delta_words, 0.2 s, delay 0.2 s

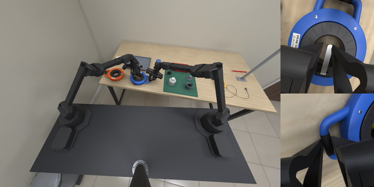R 94 668 590, -33 94 10, -92 -34 20, 14. L -13 644 624, 33 94 -5, -20 2 -98, 16. Camera 693, 0 84 55, 100 0 0

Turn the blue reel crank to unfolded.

R right 0 close 10 L right 2 away 1 tipaway 0 close 1
